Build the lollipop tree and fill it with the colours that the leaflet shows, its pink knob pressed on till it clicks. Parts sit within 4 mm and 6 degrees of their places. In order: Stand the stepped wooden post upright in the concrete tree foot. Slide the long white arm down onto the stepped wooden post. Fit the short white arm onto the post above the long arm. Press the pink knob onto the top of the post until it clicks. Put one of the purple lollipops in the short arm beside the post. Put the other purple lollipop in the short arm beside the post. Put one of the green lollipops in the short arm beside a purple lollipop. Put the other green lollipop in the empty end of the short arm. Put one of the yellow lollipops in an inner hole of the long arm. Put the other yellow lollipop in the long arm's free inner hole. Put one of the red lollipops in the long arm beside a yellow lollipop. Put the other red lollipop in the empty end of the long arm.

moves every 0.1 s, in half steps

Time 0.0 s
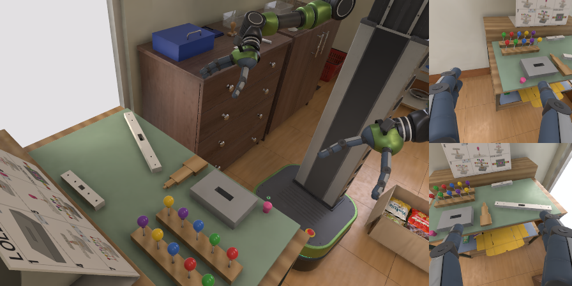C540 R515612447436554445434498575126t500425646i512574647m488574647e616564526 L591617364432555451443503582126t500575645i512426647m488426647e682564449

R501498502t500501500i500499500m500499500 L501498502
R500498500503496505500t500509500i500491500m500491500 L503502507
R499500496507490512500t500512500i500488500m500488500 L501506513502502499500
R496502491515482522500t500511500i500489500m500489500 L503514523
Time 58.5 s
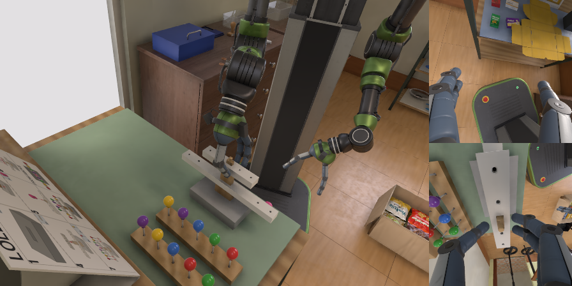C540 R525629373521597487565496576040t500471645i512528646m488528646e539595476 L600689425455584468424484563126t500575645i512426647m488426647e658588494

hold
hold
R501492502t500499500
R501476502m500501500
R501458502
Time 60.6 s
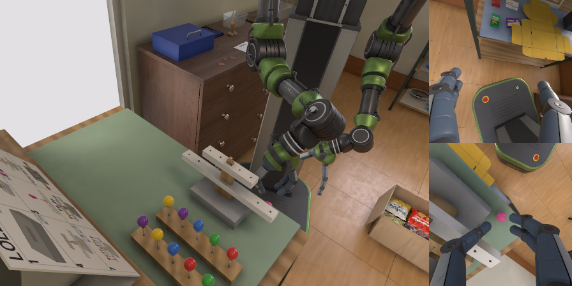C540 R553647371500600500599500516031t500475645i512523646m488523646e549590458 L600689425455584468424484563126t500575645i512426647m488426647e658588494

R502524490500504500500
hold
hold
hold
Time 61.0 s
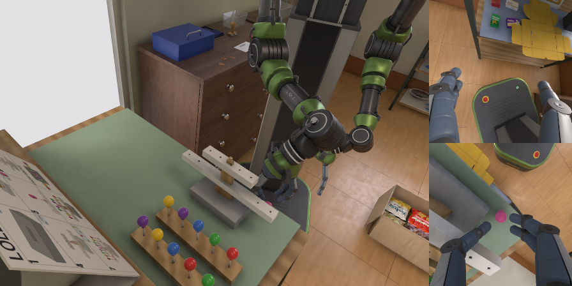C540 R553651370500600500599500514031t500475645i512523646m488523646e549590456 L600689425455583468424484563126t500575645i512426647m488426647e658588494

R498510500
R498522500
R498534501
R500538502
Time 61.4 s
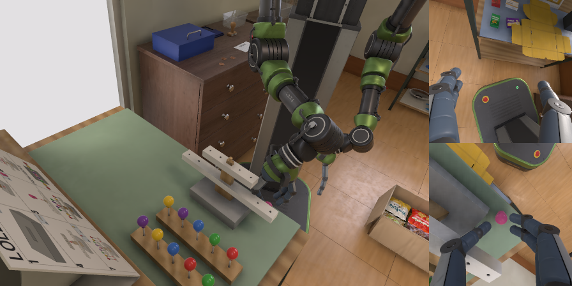C540 R553653370500600500599500514031t500475645i512523646m488523646e549589455 L600689425455584468424484563126t500575645i512426647m488426647e658588494

R499534504498500500500
R498526500498500500500
R498514500
hold
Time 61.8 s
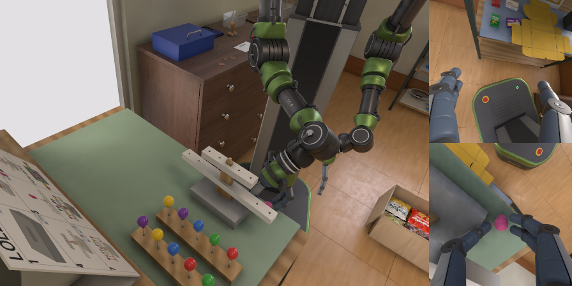C540 R553659370500600499599501514031t500476645i512523646m488523646e550589455 L601689425455583468424484563126t500575645i512426647m488426647e658588494

hold
Rt500503500i500496500m500497500
Rt500504500i500495500m500496500
Rt500504500m500496500
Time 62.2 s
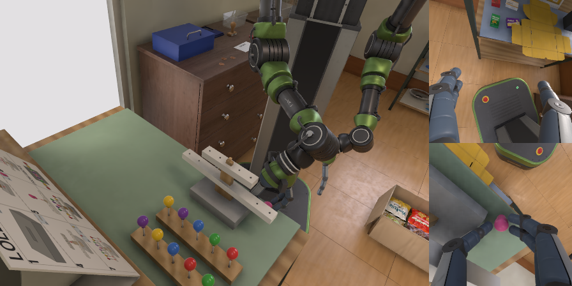C540 R553659370500600499599501514026t500478645i512521647m488521646e550589455 L600689425455583468424484563126t500575645i512426647m488426647e658588494

R500500502t500504500i500495500m500496500
Rt500504500i500495500m500496500
Rt500504500i500495500m500496500
Rt500504500i500495500m500496500
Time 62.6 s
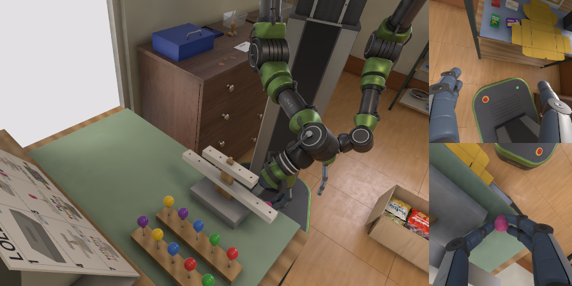C540 R553659370500600499599500514017t500482645i512516647m488517646e549589455 L600689425455584468424484563126t500575645i512426647m488426647e658588494

Rt500499500i500501500m500496500
Rt500501500i500498499m500499500
Rt500515494i500488495m500490496
Rt500528486i500478490m500481491
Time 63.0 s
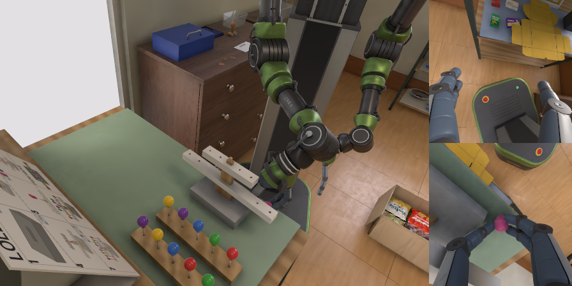C540 R553659370500600499599500514014t500484645i512515646m488515646e549589455 L600689425455584468424484563126t500575645i512426647m488426647e658588494

Rm500481491
R499496504i500478490m500480491
R499482506t500523488
R497462512
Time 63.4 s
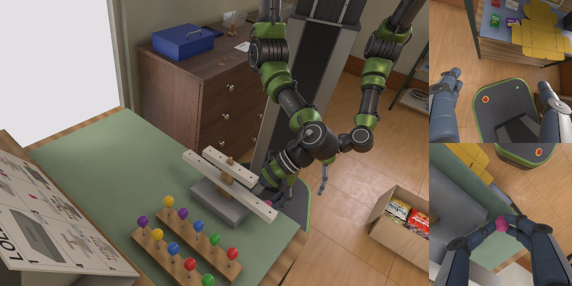C540 R553658370500600499599500514013t500485644i512515646m488515646e549589455 L600689425455584468424484563126t500575645i512426647m488426647e658588494

R490440526500496500500
R480424543500492500500
R467414556500488500500t500525487i500477490m500478490
R455408561500488500500t500528484i500474487m500476488
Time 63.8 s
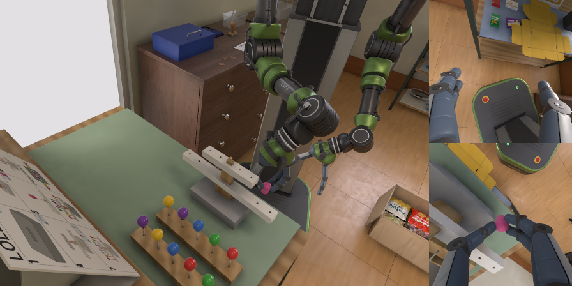C540 R549644377500600499598500519012t500486644i512515646m488515646e547592464 L600689425455583468424484563126t500575645i512426647m488426647e658588494

R446406555500488500500t500531481i500471485m500473486
R439404543502488500500t500532480i500470485m500472485
R434406518502486500500
R430406494502486500500
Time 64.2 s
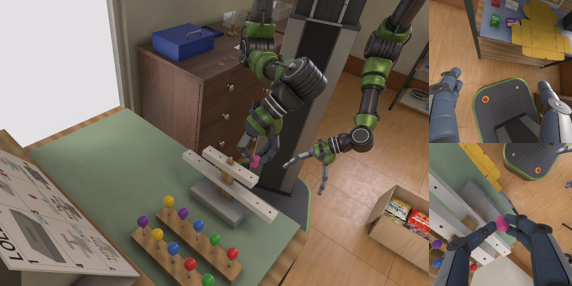C540 R538628384501600499596500527012t500486644i512515646m488515646e544594471 L600689425455583468424484563126t500575645i512426647m488426647e658588494

R428412473500488502500
R429420461500488502500
R437436463500490502500
R446456469500492500500
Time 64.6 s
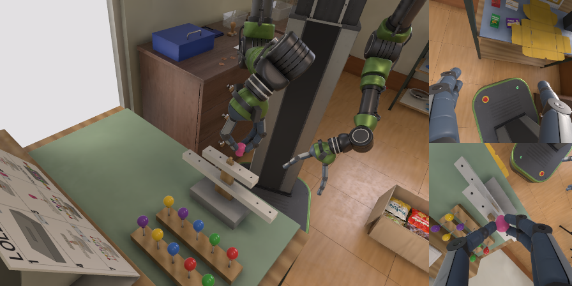C540 R526614378500600500594500534012t500486644i512515646m488515646e542593464 L600689425455584468424484563126t500575645i512426647m488426647e658588494

R463484481500494500500
R478506491
hold
R498506501
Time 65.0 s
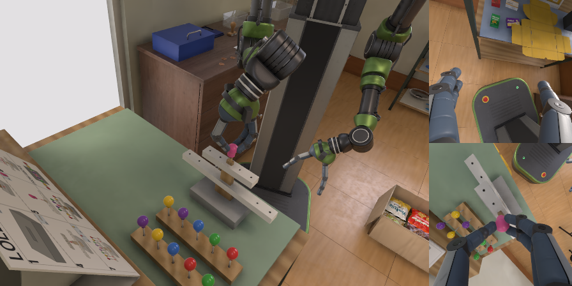C540 R522614376501600500593500536012t500486644i512515646m488515646e540592462 L600689425455584468424484563126t500575645i512426647m488426647e658588494

hold
hold
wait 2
R500500500501500494500t500531482m500471485
R498504500502500490500
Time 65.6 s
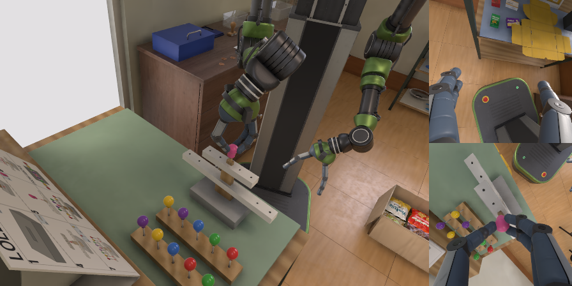C540 R522615376501600500593499536012t500486644i512515646m488515646e540592462 L600689425455584468424484563126t500575645i512426647m488426647e658588494

R498508500502500490500
R498510501
R500512502
R501512502
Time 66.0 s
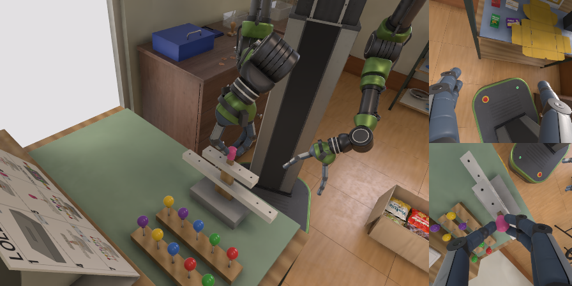C540 R522617375505600501593495536012t500486644i512515646m488515646e539592461 L600689425455584468424484563126t500575645i512426647m488426647e658588494

R501512502
R501512502
R500510502
hold
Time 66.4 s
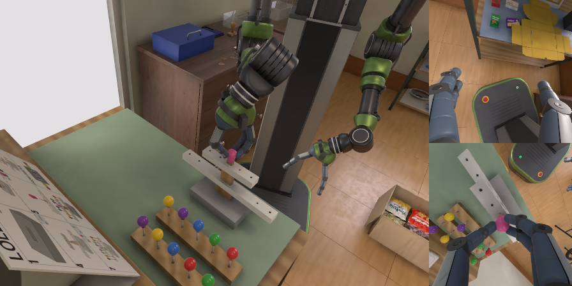C540 R522619375505600501593495536012t500486644i512515646m488515646e539592462 L600689425455584468424484563126t500575645i512426647m488426647e658588494

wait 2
R500506502
R500512502
R500516502
R501520504
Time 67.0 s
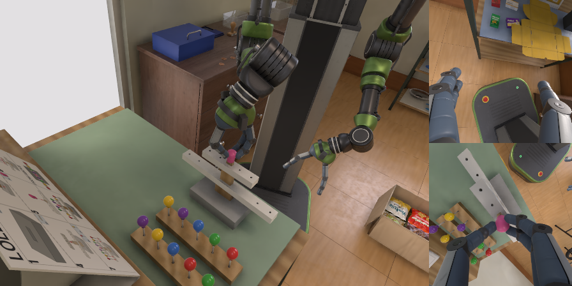C540 R522619375505600500593495536012t500486644i512515646m488515646e539592462 L600689425455583468424484563126t500575645i512426647m488426647e658588494

R501524504
R500530502t500532480i500471485m500473486
R500534502
R500538502
